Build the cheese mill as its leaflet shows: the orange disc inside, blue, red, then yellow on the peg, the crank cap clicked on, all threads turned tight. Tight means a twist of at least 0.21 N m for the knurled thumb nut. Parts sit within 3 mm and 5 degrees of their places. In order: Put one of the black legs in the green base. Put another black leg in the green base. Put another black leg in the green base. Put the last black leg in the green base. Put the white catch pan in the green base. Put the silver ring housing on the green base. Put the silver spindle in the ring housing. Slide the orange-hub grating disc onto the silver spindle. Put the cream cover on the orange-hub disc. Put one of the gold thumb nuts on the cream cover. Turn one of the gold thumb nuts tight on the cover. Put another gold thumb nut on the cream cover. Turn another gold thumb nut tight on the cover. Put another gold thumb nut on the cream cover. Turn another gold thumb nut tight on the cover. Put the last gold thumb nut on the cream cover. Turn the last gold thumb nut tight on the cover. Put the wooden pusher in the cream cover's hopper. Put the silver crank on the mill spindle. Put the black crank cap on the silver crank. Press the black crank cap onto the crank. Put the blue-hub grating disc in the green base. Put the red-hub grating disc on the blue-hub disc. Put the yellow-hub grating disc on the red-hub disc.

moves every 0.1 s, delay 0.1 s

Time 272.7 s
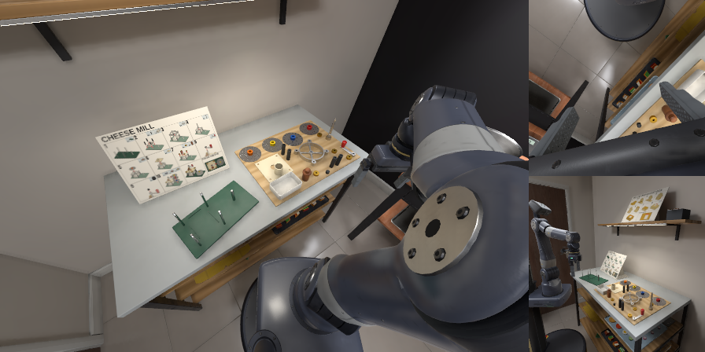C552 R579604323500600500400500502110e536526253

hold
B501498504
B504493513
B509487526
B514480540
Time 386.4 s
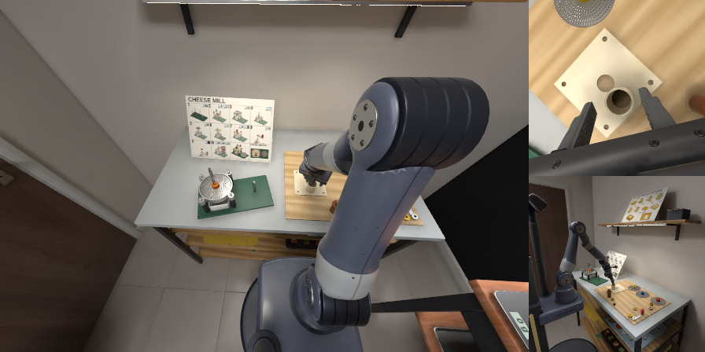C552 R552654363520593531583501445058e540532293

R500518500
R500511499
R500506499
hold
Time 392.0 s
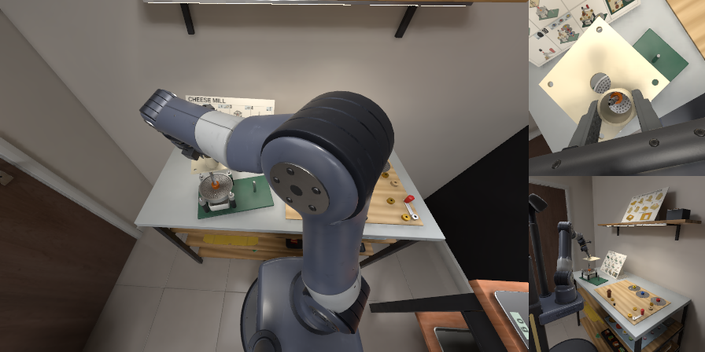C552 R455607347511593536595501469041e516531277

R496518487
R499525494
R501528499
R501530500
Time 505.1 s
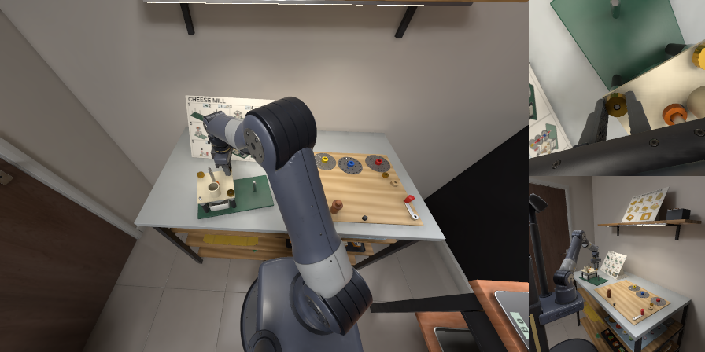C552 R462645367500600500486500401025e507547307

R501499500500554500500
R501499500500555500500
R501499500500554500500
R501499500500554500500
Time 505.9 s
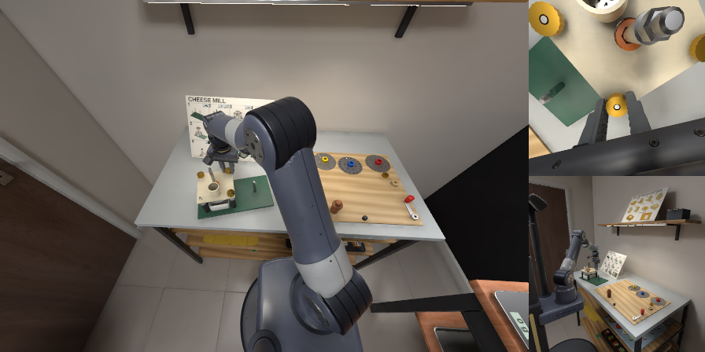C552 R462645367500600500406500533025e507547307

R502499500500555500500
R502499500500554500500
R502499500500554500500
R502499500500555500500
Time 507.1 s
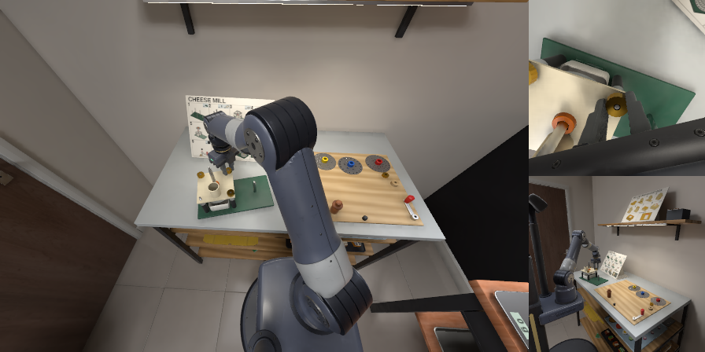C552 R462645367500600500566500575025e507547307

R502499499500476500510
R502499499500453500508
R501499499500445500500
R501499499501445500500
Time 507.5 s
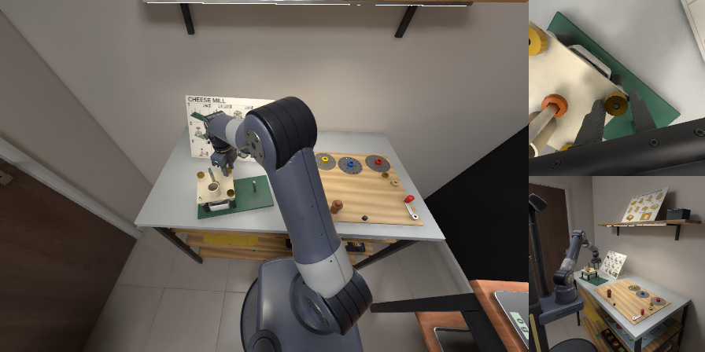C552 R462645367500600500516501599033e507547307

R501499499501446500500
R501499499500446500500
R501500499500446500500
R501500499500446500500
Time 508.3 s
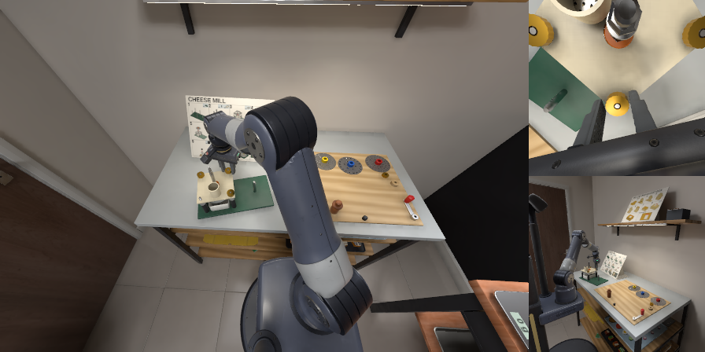C552 R462645367500600500402500517033e507547307

R501499499500446500500
R501499499500445500500
R501499499500445500500
R501499499500445500500
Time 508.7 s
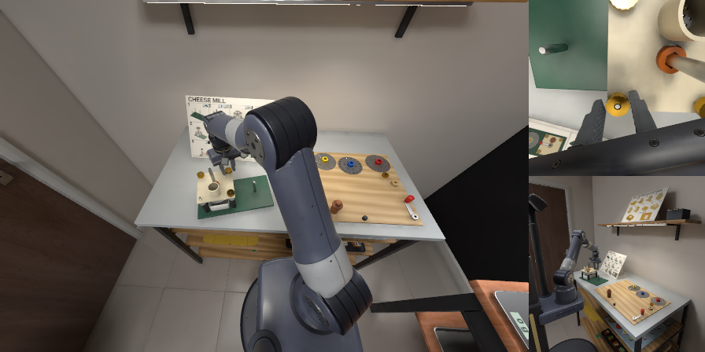C552 R462645367500600500427500432033e507547307

R501499499500445500500
R501499500500446500500
R501499500500445500500
R501500499501446500500
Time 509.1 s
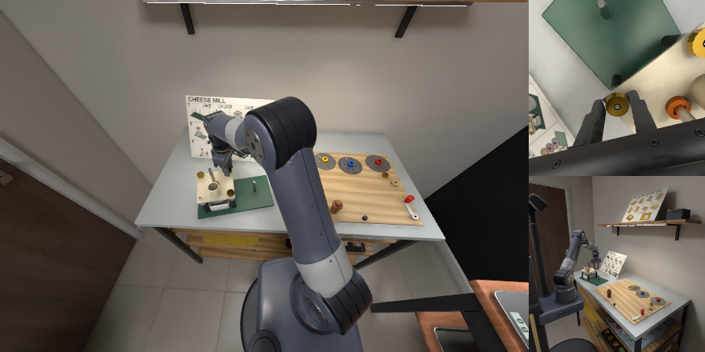C552 R462645367500600499502499400033e507547307

R501500499501446500500
R500499499500445500500
R500499499500446500500
R501499499500453500467
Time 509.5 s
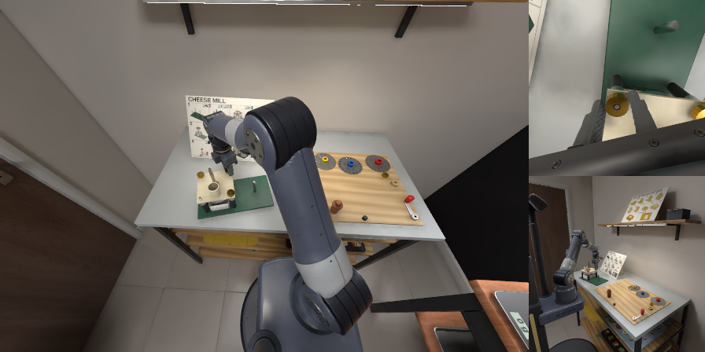C552 R462645367500600500568500427033e507547307

R501499499500492500500
R501499500500533500500
R502499499500552500500
R501499499500555500500
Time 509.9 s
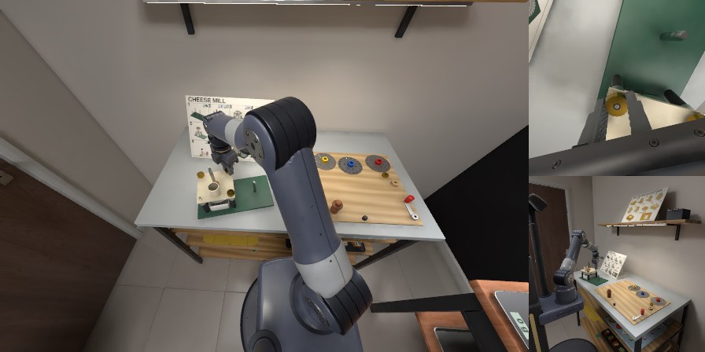C552 R462645367500600500554500416026e507547307

R501499499500555500500
R501499499500555501500
R501499499500554500500
R501499499500554500500
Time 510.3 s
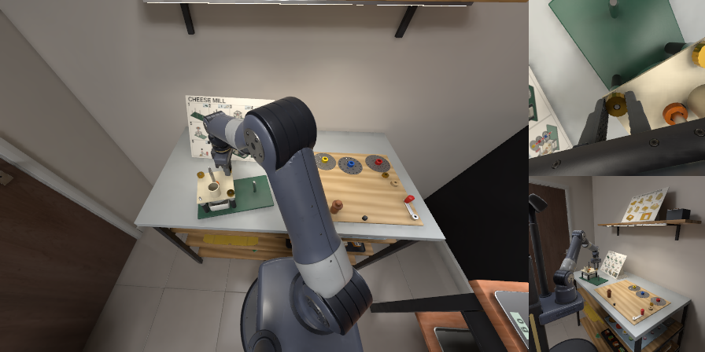C552 R462645367500600500474500403025e507547307

R501499500500555500500
R501499500500555500500
R501499500500555500500
R501499500500553500500
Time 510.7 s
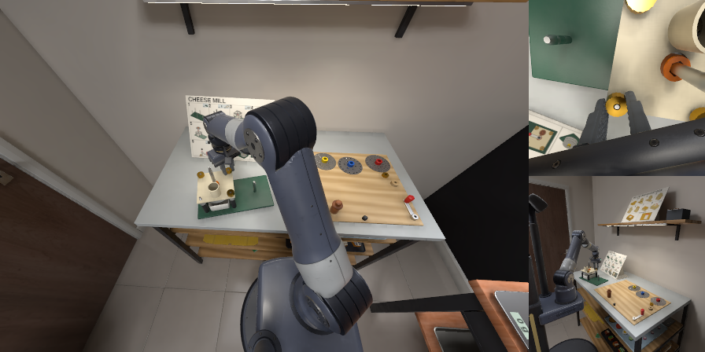C552 R462645367500600500417500444025e507547307

R501499500500545500500
R501499500500535500500
R501499500500530500500
R501499500500529500500
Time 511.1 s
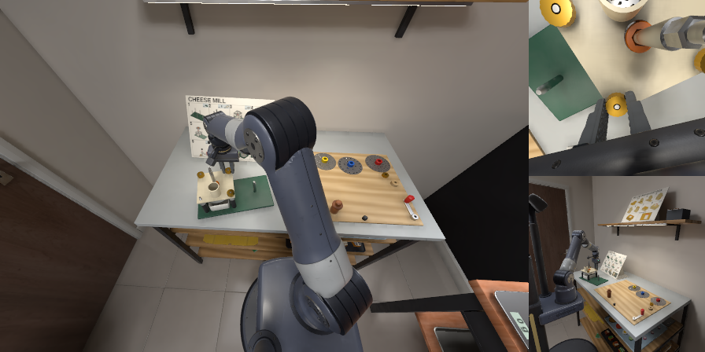C552 R462645367500600500400500505025e507547307

R501499500500530500500
R502499500500530500500
R502499500500529500500
R502499500500530500500
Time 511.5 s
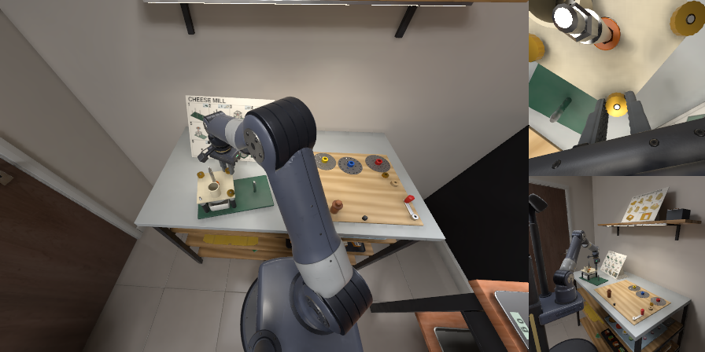C552 R462645367500600500412500548025e507547307

R502499500500530500500
R501499499500500500500
hold
hold
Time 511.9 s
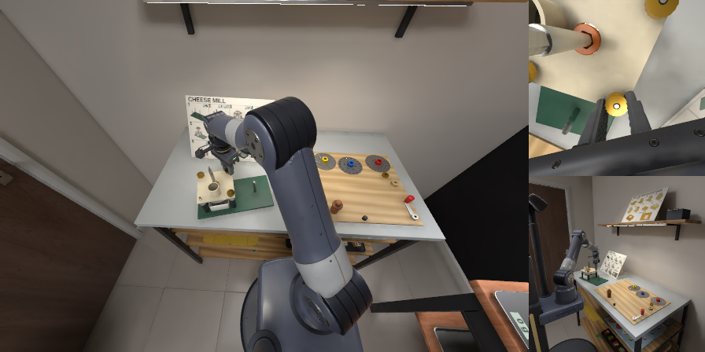C552 R462645367500600500422500562026e507547307

hold
hold
R501499499500499500519
hold
hold
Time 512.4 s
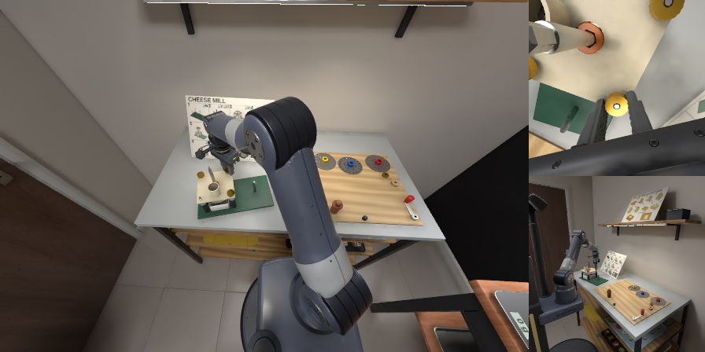C552 R462645367500600499421500562037e507547307

hold
hold
R501494499
R502485499
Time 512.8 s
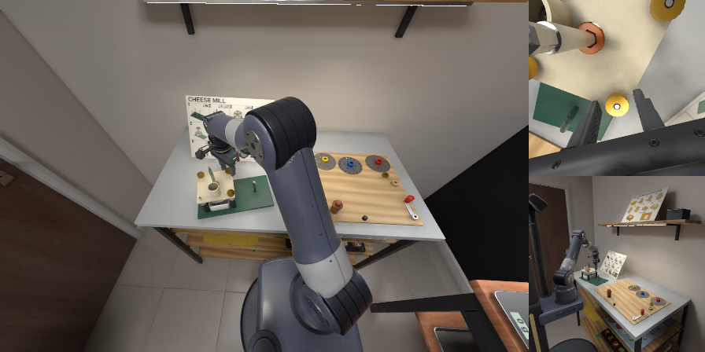C552 R462644367500600499421500561044e507547306

R510479500500499500500
R521479501500498500500
R536486502500497500500
R551496503500495500500
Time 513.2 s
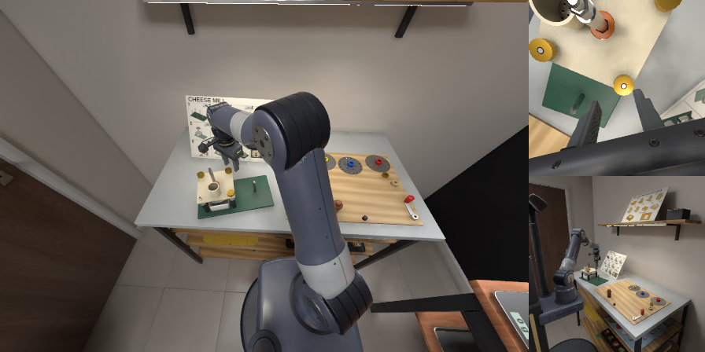C552 R468637368500600500420500560044e510544304

R558504504500493500500
R560506504500493500500
R562507504500492500500
R561507504501491500504
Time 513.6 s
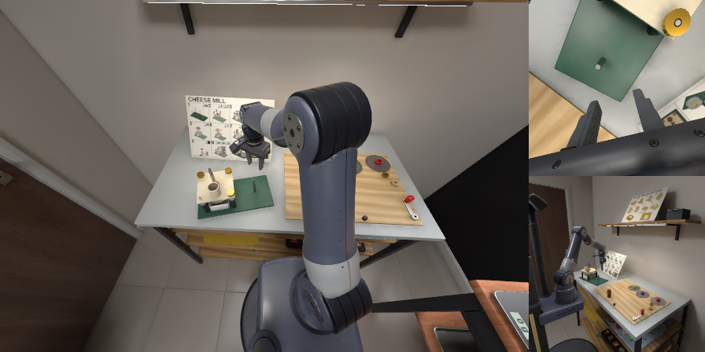C552 R493638370499600499414500551044e521539302

R562508504500491499500
R562507504500491499505
R561508504500490499500
R560508503500490499505
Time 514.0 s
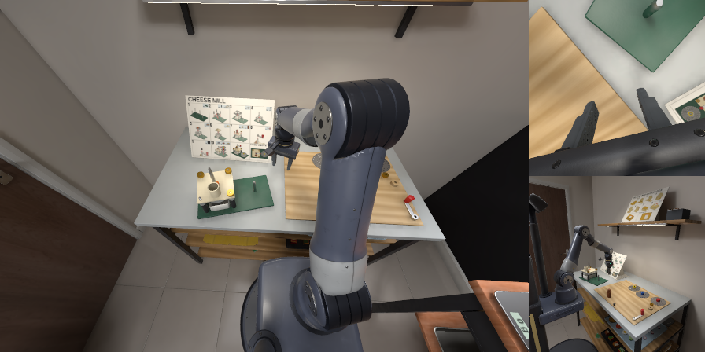C552 R520642372500600500408500539053e532537302

R561508504500490500500
R561507504501489500505
R561507504501489499500
R560507504500490499500
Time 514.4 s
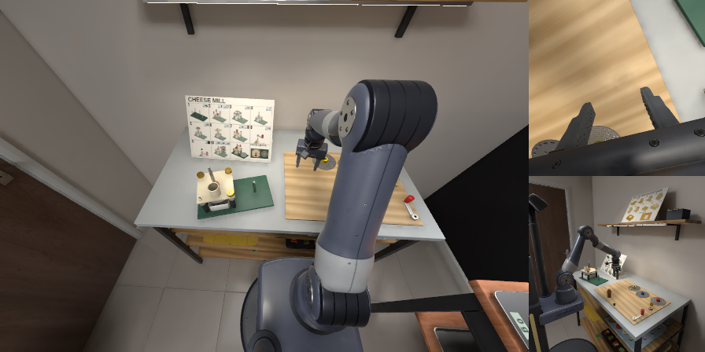C552 R551646375499600500402499521063e545539306

R560508505500489499500
R561508504500489499500
R561507504500490499500
R561507504500490500500
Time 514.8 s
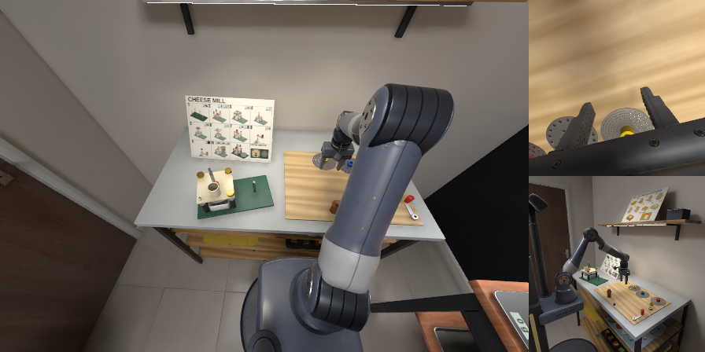C552 R577650378500600500400500505063e557544311

R560508504501490500500
R561508504501490499500
R561507504500490499500
R560507504500491499500
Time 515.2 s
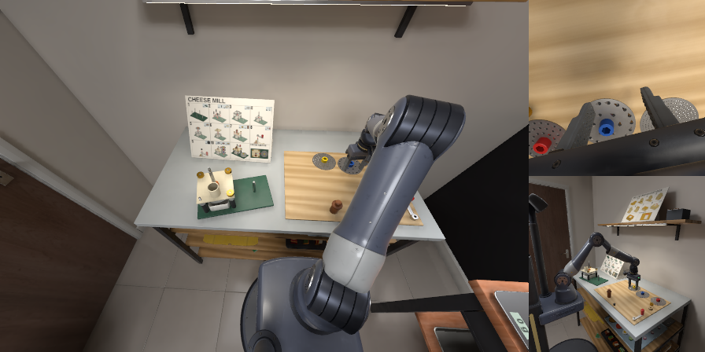C552 R601653380500600500400500492063e567549314

R561508504500491500500
R559508504500492500500
R557507504500493499500
R552506503501494499500
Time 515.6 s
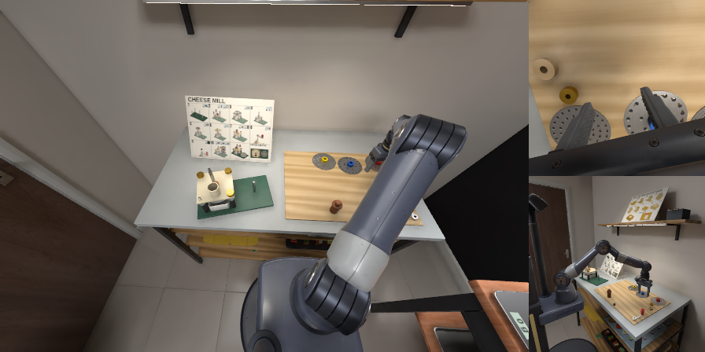C552 R628657382499600500402499479063e581562318

R541505502501496499500
R528503501500498499500
R515501501500499499500
hold
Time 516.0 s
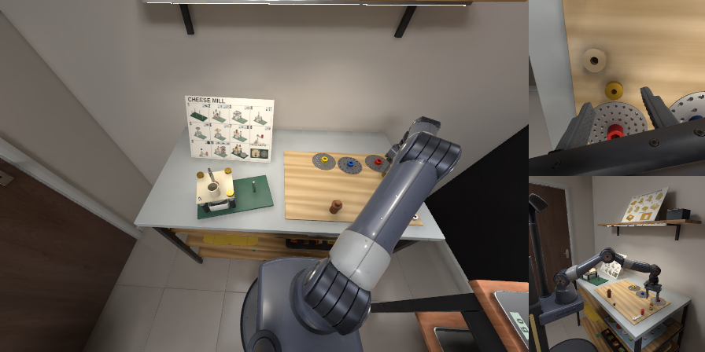C552 R644659383500600500404500473063e592574321

hold
hold
hold
hold
R498499499
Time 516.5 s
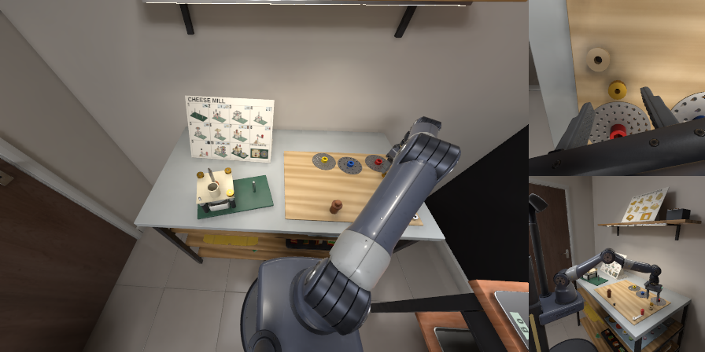C552 R644659384500600500404500473063e592575321

hold
hold
hold
R499506499500499501481
R499514498
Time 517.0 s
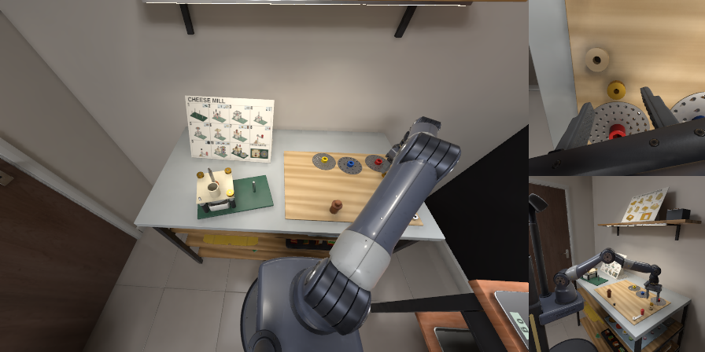C552 R644659384500600500404500473063e592575321

R500519498
R500518499
R500513499
R499509499
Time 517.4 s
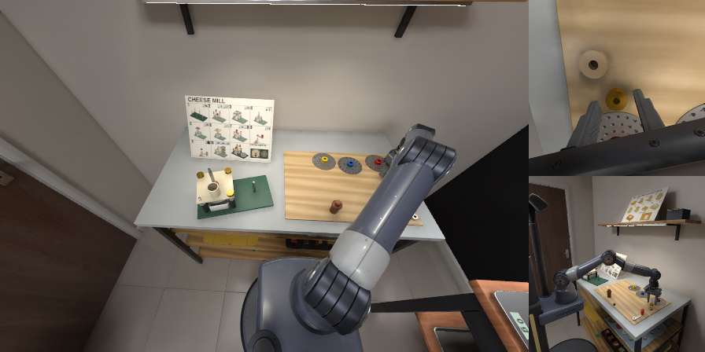C552 R644668383499600500404499472044e593579322

R499504499
hold
hold
R500499499500500500460
R500499499500500500460
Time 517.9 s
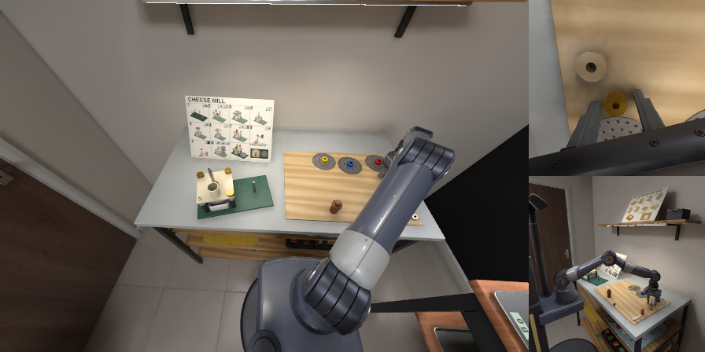C552 R644669383499600500404499472044e594579322

R500499499500500500460
R499499500500500500464
hold
hold
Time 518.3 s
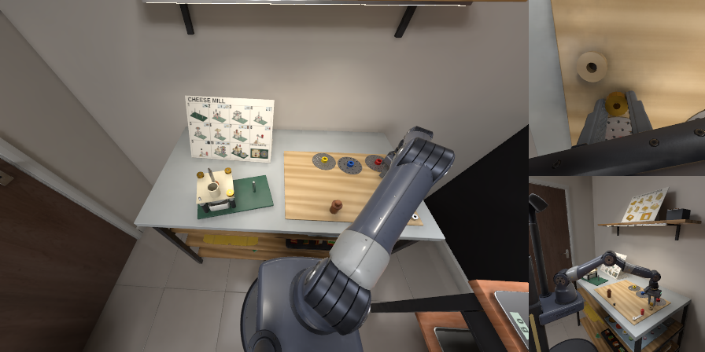C552 R644669383499600500404499472027e594580323

R500498499
R500494499500501499500
R500489499
R499484499
R500482498
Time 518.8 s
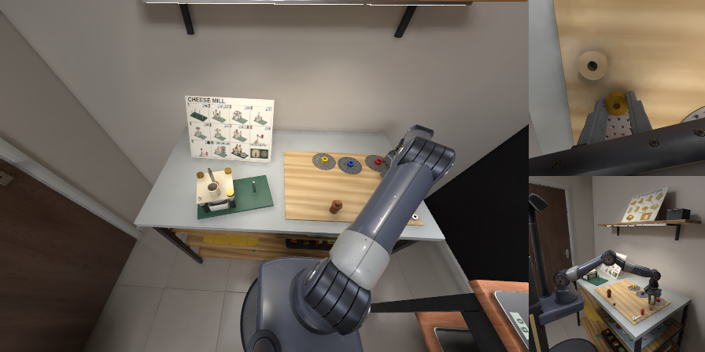C552 R644667383500600500404500473027e593578322

R500484499
R500487499
R499493499
hold
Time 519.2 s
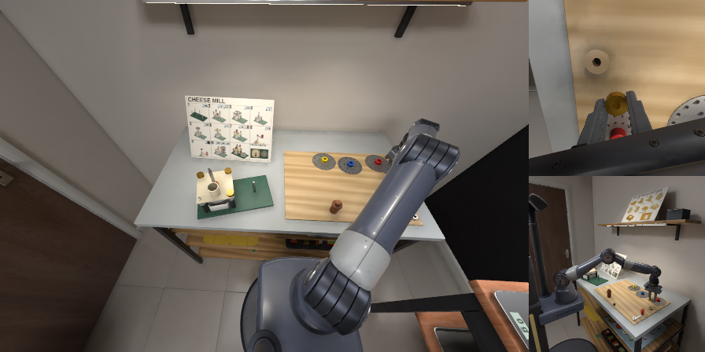C552 R644660383500600500404500473027e592576321

hold
R489498497500497500500
R478496494500494500500
R464492491500489500500
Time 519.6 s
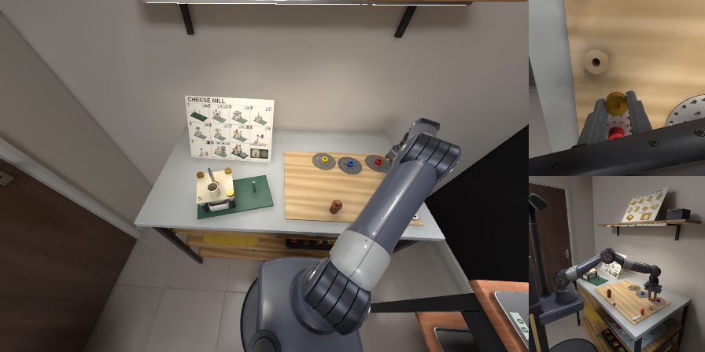C552 R642660383500600500404500471027e591574321

R453490489500485500500
R446489487500482500500
R442489486499479500500
R441489485499477501500
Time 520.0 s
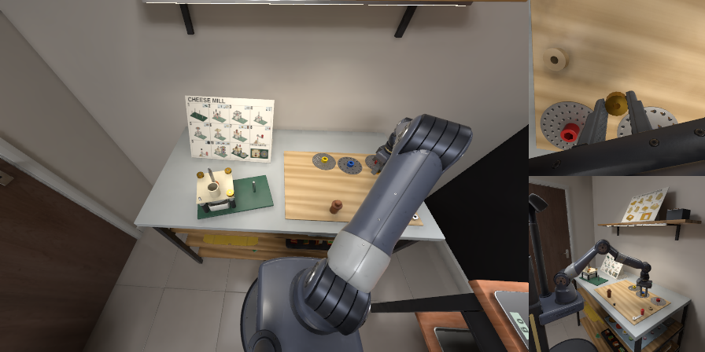C552 R623657378501600500412500452027e580559316

R441489485500475501500
R440488486500474501500
R441488486500473501500
R442489486500472501500
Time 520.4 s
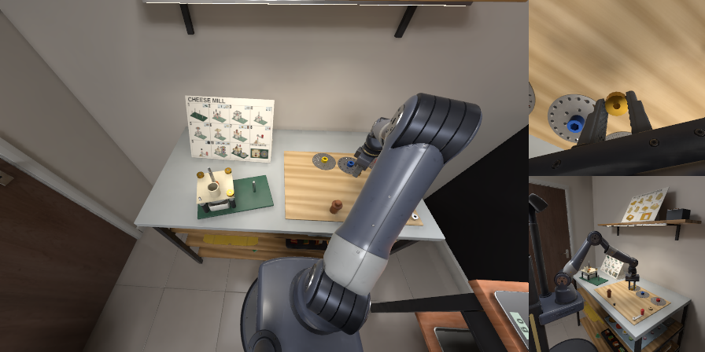C552 R594651371500600500441500419027e562543307

R444490487499472500500
R444490487499472500500
R444490487500472501500
R446490487500472501500
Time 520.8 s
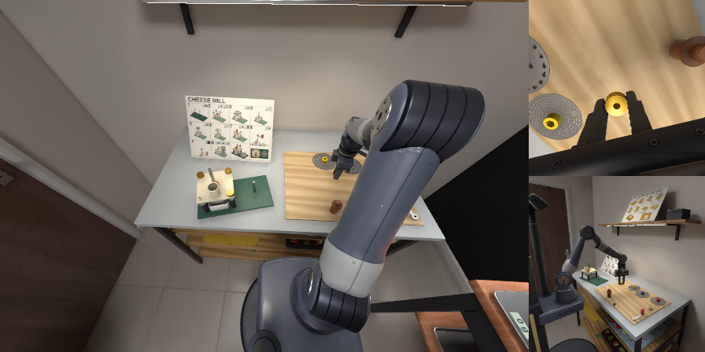C552 R572648366501600499475499403027e553537301

R446490487500471501500
R447490487500472501500
R448490487500472501500
R448490488499472501500
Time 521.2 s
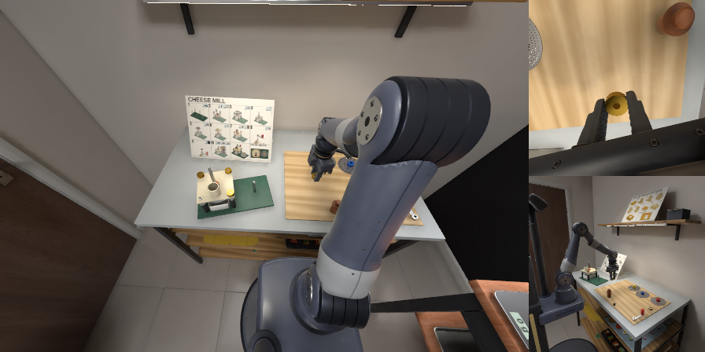C552 R548643360500600500518500402027e543533293

R447490488499472501500
R447490488500472501500
R446490487500471501500
R445490487500471501500
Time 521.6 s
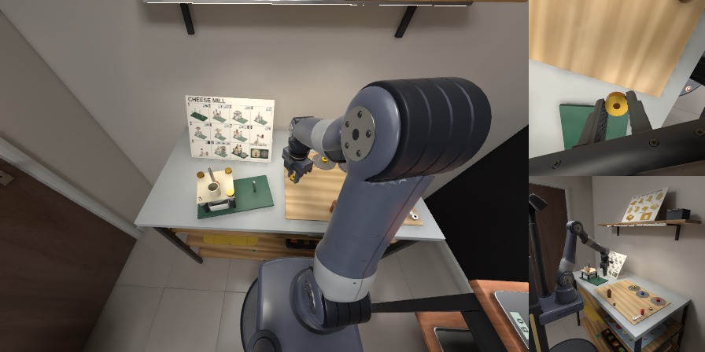C552 R522639353500600499563499422027e534530286

R445490488500472501500
R444489488500472501500
R443489488500473501500
R442489488500473501500
